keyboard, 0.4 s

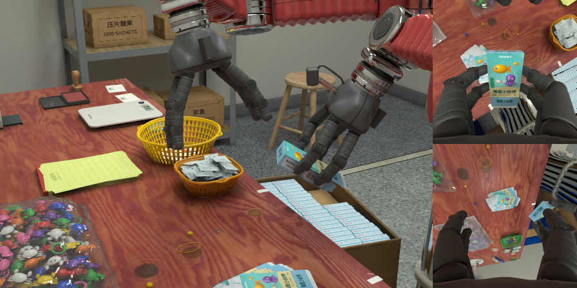R 2 292 780, 26 94 -23, 90 -15 40, 126, tips 18 -74 147, 18 74 146, -18 74 146, -18 -74 147. L 147 359 790, -51 86 6, 10 -1 99, 52, tips 18 34 146, 18 -34 147, -18 -34 146, -18 34 146. Camera 541, 0 38 92, 100 1 0

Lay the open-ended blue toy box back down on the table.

R> a44 r24 w45 L> a13 f32 w39 i1 q9 l13 x15
